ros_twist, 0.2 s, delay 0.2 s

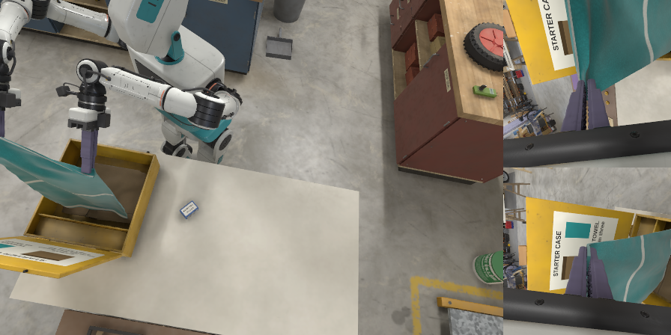R 644 -96 516, 68 36 -63, -56 -30 -77, 3. L 528 131 514, 68 36 -64, -56 -30 -77, 4. Base. Camera 586 634 1330, -39 -17 -90, -60 79 11

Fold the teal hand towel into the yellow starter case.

right_twist: {linear: {x: -0.008, y: -0.004, z: -0.033}, angular: {x: 0.00, y: 0.02, z: 0.00}}
right_gripper: {position: 0.000}
left_twist: {linear: {x: -0.008, y: -0.003, z: -0.034}, angular: {x: 0.00, y: 0.00, z: 0.00}}
left_gripper: {position: 0.000}
cmd_vel: {linear: {x: 0.000, y: 0.000}, angular: {z: 0.00}}
